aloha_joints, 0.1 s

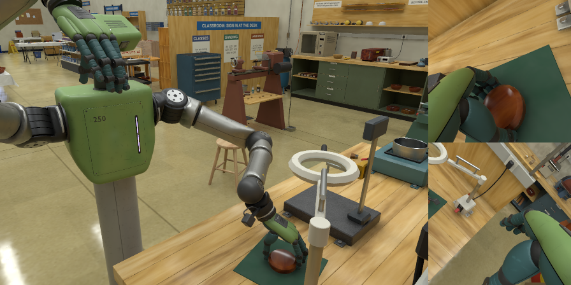R joints 124 36 -66 96 98 -102 46, 438 -107 541, 0 0 -100, 93 37 0, 96, tips 15 -12 123, 21 106 124, 4 106 125, -13 107 122, -28 104 102. L joints 55 48 -67 102 31 -87 87, 579 285 21, -1 -1 -100, -80 -60 1, 72, tips 15 -6 125, 21 -93 126, 4 -93 125, -12 -87 122, -27 -86 110. Camera 1044 -257 647, -77 52 -37, 56 83 0
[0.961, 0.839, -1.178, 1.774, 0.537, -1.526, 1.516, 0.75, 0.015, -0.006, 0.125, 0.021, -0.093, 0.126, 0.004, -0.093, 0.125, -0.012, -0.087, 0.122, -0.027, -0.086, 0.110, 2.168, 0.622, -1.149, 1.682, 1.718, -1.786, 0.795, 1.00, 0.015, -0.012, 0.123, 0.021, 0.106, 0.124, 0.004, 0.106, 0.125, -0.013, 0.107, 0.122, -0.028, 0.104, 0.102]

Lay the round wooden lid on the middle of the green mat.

[0.958, 0.841, -1.180, 1.775, 0.532, -1.525, 1.521, 0.76, 0.015, -0.004, 0.125, 0.021, -0.094, 0.126, 0.004, -0.094, 0.125, -0.012, -0.089, 0.122, -0.027, -0.088, 0.109, 2.168, 0.621, -1.149, 1.682, 1.718, -1.785, 0.794, 1.00, 0.015, -0.012, 0.123, 0.021, 0.106, 0.124, 0.004, 0.106, 0.125, -0.013, 0.107, 0.122, -0.028, 0.104, 0.102]
